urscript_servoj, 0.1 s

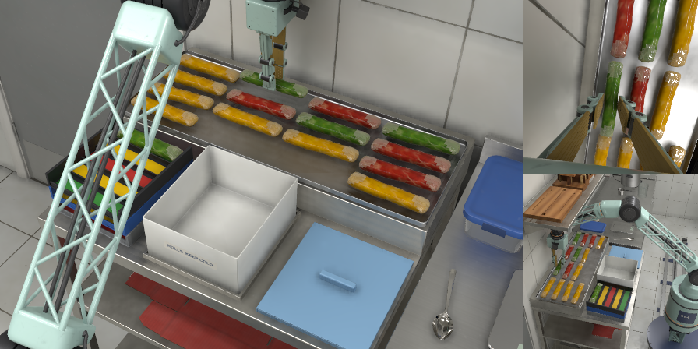R joints 84 46 67 0 65 -85, 129 -955 142, 0 -4 -100, -2 100 -4, 34. Torso joints 15. Base. Camera -560 349 1209, 35 -63 -69, -88 -48 0
servoj([1.4664, 0.8012, 1.1729, -0.0033, 1.1313, -1.4829])
rq_move(205)
set_torso([0.015])
set_base([0.000, 0.000, 0.0000])

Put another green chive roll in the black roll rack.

servoj([1.4493, 0.7159, 1.3054, -0.0080, 1.0465, -1.4546])
rq_move(207)
